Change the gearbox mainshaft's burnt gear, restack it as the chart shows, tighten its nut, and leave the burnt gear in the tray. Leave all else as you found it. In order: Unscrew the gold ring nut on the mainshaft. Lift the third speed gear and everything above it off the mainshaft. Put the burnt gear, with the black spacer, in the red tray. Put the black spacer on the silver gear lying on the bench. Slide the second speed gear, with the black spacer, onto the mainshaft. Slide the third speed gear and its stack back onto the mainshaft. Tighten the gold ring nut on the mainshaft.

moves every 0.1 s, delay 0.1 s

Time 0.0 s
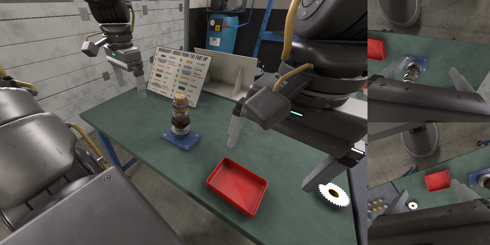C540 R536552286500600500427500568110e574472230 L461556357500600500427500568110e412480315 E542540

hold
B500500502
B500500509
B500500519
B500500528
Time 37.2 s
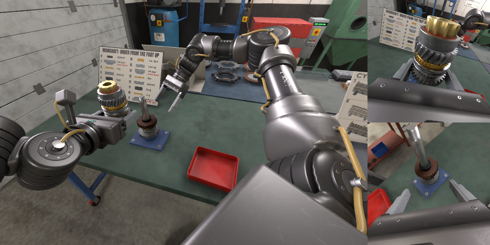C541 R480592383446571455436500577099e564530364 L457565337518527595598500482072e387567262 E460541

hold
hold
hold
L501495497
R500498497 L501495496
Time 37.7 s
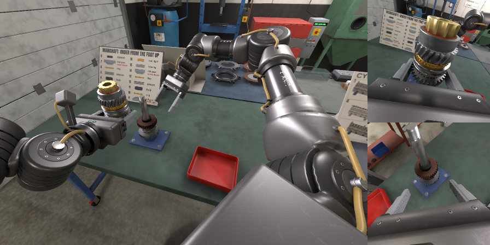C541 R480592383446571455436500577099e564530364 L457565337518526595598500482072e387568262 E460541

L501495497
R501498498
hold
hold
R495503494
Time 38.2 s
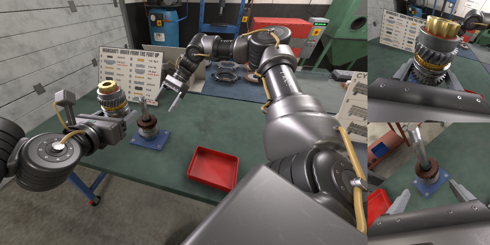C541 R480592382446571455436500577099e564530364 L457565337518526595598500482072e387567262 E460541

R488508488
R480514481
R474518477
R473518475
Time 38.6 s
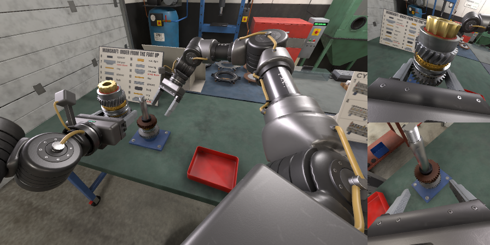C541 R475596378446571455436501577099e563533365 L457564337518526595598500482072e387567262 E460541

R474514476
R479509481
R485505486
R492502491
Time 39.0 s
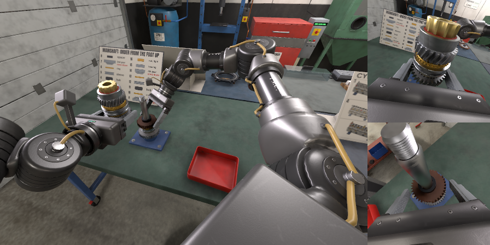C541 R464603369446571455436501577099e558538367 L458565337518526595598500482072e387567262 E460541

hold
hold
R501499499500500500460
R501499499500500500460
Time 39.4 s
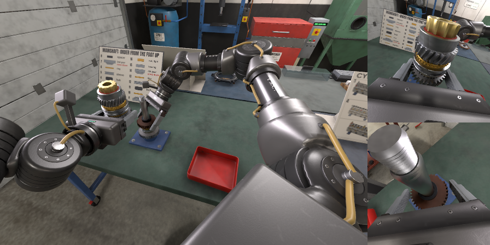C541 R462604367446571455436500577099e557538367 L458565337518526595598500482072e387567262 E460541

R501499499500500500460
R501499499501500500460
R501499499501500500490
R501499499500500500490
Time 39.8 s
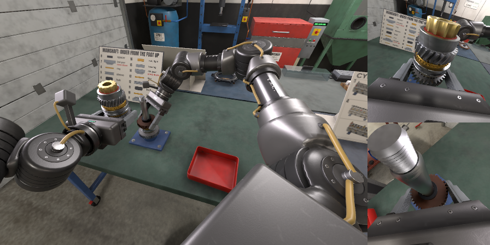C541 R462604367446571455436500577082e557538367 L458565337518526595598500482072e387567262 E460541

R501499499500500500490
hold
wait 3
R501490499
R501478499
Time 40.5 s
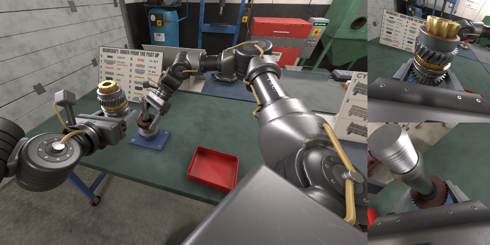C541 R462603367446571455436501577082e557538367 L458565337518526595598500482072e387567262 E460541

R500461499
R500450499
R501444499
R501444499
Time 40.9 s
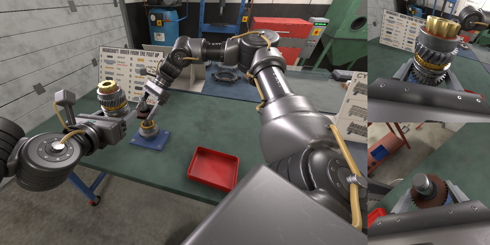C541 R462588367446571455436501577082e558532365 L458564337518526595598500482072e387567262 E460541

R501448499
R501452499
R502464498
R507477494
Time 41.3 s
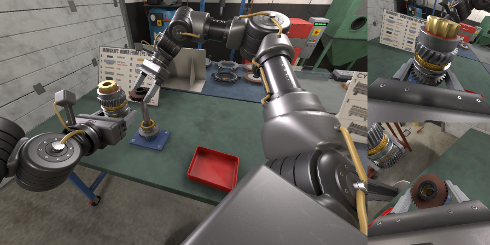C541 R462569367446571455436501577082e557522362 L458565337518526595598500482072e387567262 E460541

R518487487
R530492480
R539500474
R544507471e549514493
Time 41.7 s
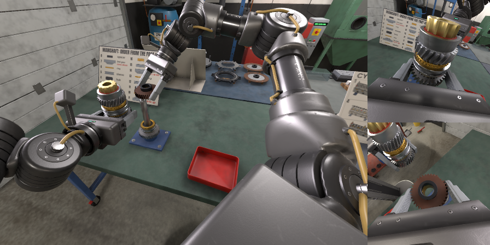C541 R471565361446571455437500577082e566520360 L458565337518526595598500482072e387567262 E460541

R545514471e550517490
R544518471e548522489 L500496497
R543522471e545523487
R542524472
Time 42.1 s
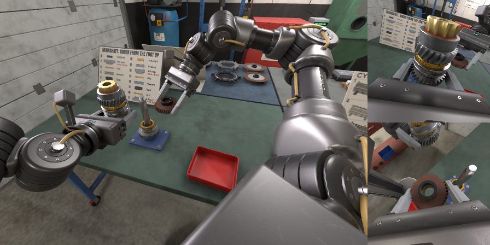C541 R489573349445571455437500577082e586528357 L457565337518526595598500482072e387567262 E460541

R541526473
R541528473
R539530475
R538532475
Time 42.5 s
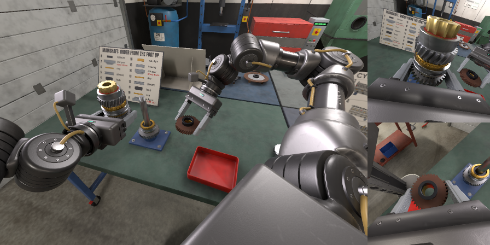C541 R506586338445571455437500577082e604540349 L457565337518526595598500482072e387567262 E460541

R537532475
R536533476
R534534478
R531534480
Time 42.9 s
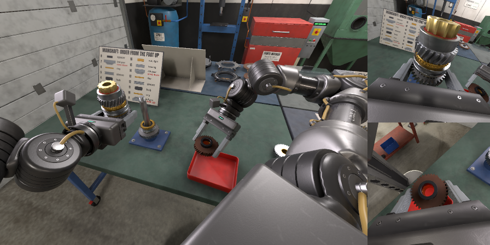C541 R521601328445571455437500577082e618553338 L457565337518526595598500482072e387567262 E460541

R522529485e515520479
R512521491e508512488
R505510496 L500496498
hold
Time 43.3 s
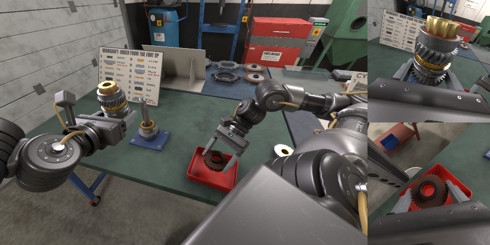C541 R529614323446571455436500577082e625561329 L457565337518526595598500482072e387567262 E460541

R500497499
hold
R500499498
R499505500
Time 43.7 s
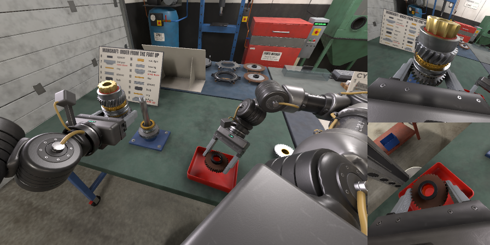C541 R529614323446571455436500577082e625561329 L458565337518526595598500482072e387567262 E460541

R498511501
R499517501
R500520501
R501517499
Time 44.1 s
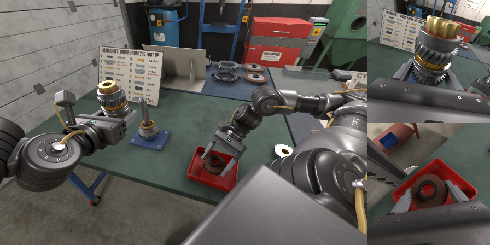C541 R529620324446571455436500577082e624560330 L458565337518526595598500482072e387567262 E460541

R501511499
hold
R500499499
hold
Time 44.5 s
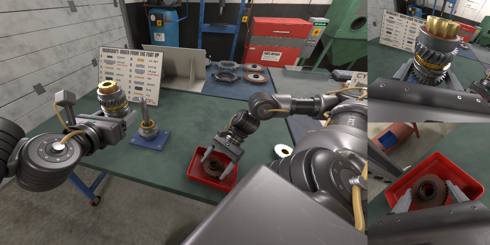C541 R529625324446571455436500577082e623559332 L458565337518526595598500482072e387567262 E460541

hold
R500500498500500500510
R500500498500500500508
R500499498
hold
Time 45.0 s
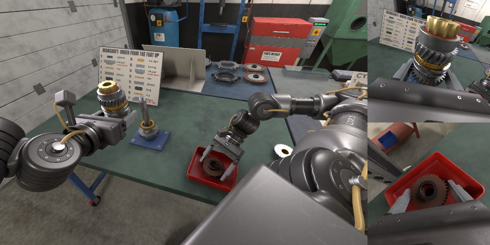C541 R528625324446571455436500577092e623559332 L458565337518526595598500482072e387567262 E460541

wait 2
R501498499
R501493499
R501488499
R501486499
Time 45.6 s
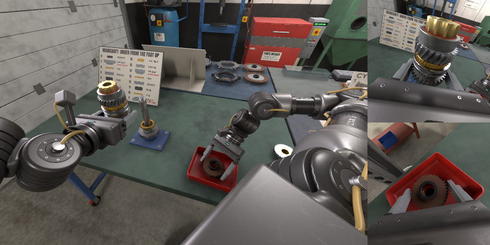C541 R529624324446571455436500577090e623559332 L458565337518526595598500482072e387567262 E460541

R502487499
R501491500
hold
R500499499
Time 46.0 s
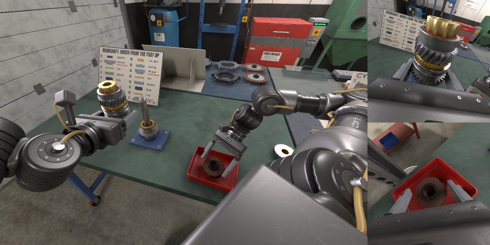C541 R529619324446571455436500577090e624560330 L458565337518526595598500482072e387567262 E460541

R500500498500500500460
R500500498500500500460
R501499499501500500460
R501499499501500500460
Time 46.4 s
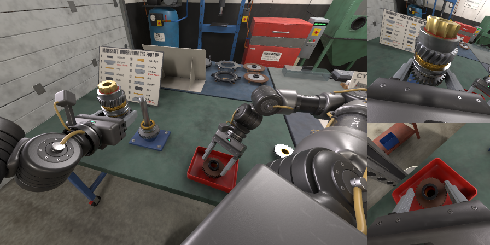C541 R529619324446571455436501577070e624560331 L458565337518526595598500482072e387567262 E460541

R500499499500500500460
R500499499500500500460
R500499499500500500460
hold
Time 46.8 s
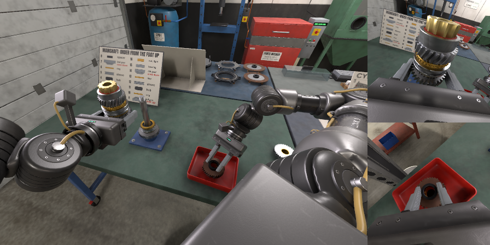C541 R529619324446571455436500577039e624559331 L458565337518526595598500482072e387567262 E460541

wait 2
R501494499
R504489499
R512485500500502500500
R523484502501505499500
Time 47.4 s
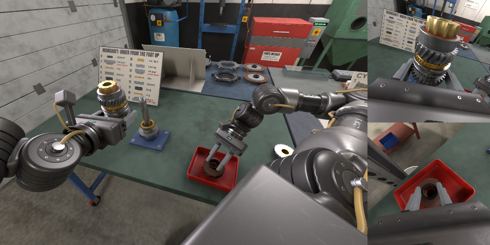C541 R529617324446571455436500577039e625560330 L458565337518526595598500482072e387567262 E460541

R536487505501509498500
R547491507501513497500e526508451
R552495508501516497500e527495446
R553497509502517497500e525483446
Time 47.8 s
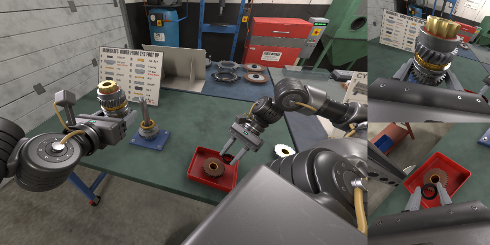C541 R543611327442573463447500585039e634565314 L458565337518526595598500482072e387567262 E460541

R552499509502516497500e519474448
R553500509501517498500e513467448
R554500510501517499500e509464453
R554500510501517500500e505473459
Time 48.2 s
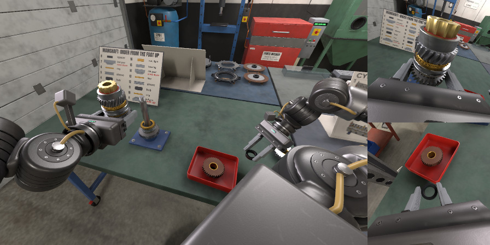C541 R566611331437575480470501595039e642555291 L458564337518526595598500482072e387567262 E460541

R553501509501517501500e503486464
R553502509501517501500e501494470
R553502509500516502500e499496479
R553503510500516503500
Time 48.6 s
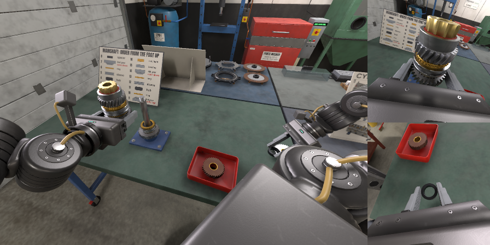C541 R589612336433574497494499600039e643548275 L458565337518526595598500482072e387568262 E460541

R552505509500515503500
R548506508500512503500
R537509505500508502500
R524510503500503500500e500490509
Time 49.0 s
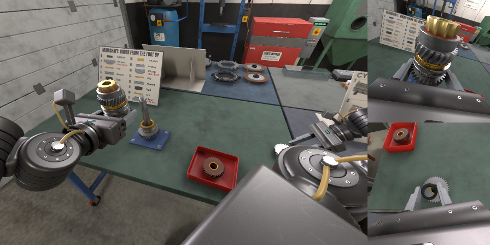C541 R611613339430571511516500599039e643545271 L458564337518526595598500482072e387567262 E460541

R512507501e499490509
hold
hold
hold
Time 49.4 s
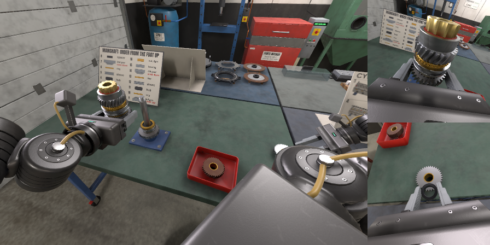C541 R617617340431571513518500598039e643543274 L458565337518526595598500482072e387567262 E460541

hold
hold
R500499500
hold
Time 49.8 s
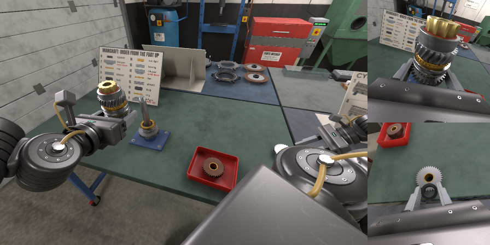C541 R617616340431571513518500598039e643543274 L458565337518526595598500482072e387567262 E460541

hold
R500500499
hold
hold
R494499500
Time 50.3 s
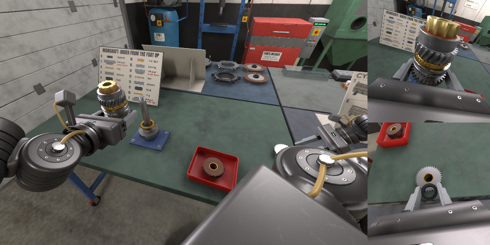C541 R617617341431571513518500598039e643543274 L458565337518526595598500482072e387567262 E460541

R486500502
R478501503
R475503504
R480506503
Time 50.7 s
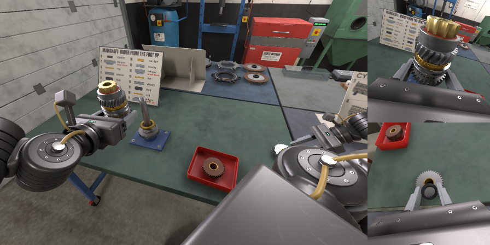C541 R612617342431571513518500598039e643546273 L458565337518526595598500482072e387567262 E460541

R488508502
R495506500
hold
hold
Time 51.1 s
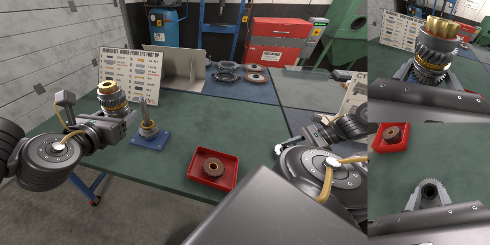C541 R605620344431571513518500598039e643549273 L458565337518526595598500482072e387567262 E460541

R501499498500500500540
R501499499500500500540
R500499499500500500540
R500500499500500500540
R500500499500500500532
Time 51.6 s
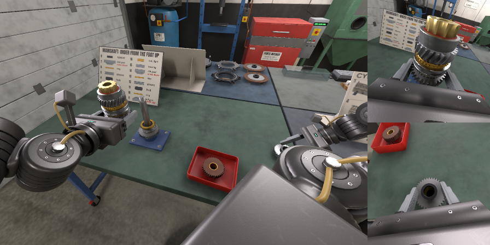C541 R605620343431571513518500598064e643549273 L458565337518526595598500482072e387567262 E460541

hold
hold
R501499498
R501500498
